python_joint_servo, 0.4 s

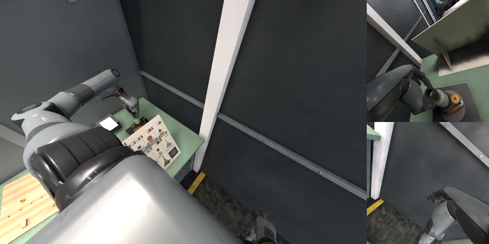R joints -48 17 -27 123 -22 -39 30, 287 -200 834, 0 1 -100, 100 0 0, 96, tips 17 -13 122, 29 106 123, 6 107 125, -18 107 121. L joints -26 73 19 76 115 -83 -96, 309 620 978, 0 1 -100, -44 90 1, 14, tips 16 -26 123, 25 -67 125, 6 -45 63, -14 -43 56. Torso joints 796. Base. Head 40 52. Camera 108 49 1544, 48 40 -78, 64 -77 0
right.servo_j([-0.834, 0.293, -0.477, 2.145, -0.376, -0.677, 0.515])
right.gripper.move(0.096)
right.move_thumb(0.017, -0.013, 0.122)
right.move_index(0.029, 0.106, 0.123)
right.move_middle(0.006, 0.107, 0.125)
right.move_ring(-0.018, 0.107, 0.121)
left.servo_j([-0.446, 1.275, 0.332, 1.325, 2.005, -1.451, -1.673])
left.gripper.move(0.014)
left.move_thumb(0.016, -0.026, 0.123)
left.move_index(0.025, -0.067, 0.125)
left.move_middle(0.006, -0.045, 0.063)
left.move_ring(-0.014, -0.043, 0.056)
torso.move(0.796)
base.move(0.000, 0.000, 0.000)
head.move(0.698, 0.900)

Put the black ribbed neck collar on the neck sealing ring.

right.move_index(0.029, 0.106, 0.124)
left.servo_j([-0.437, 1.270, 0.323, 1.316, 2.000, -1.450, -1.680])
left.gripper.move(0.000)
left.move_thumb(0.018, -0.036, 0.121)
left.move_index(0.024, -0.056, 0.122)
left.move_middle(0.006, -0.045, 0.064)
left.move_ring(-0.013, -0.043, 0.056)
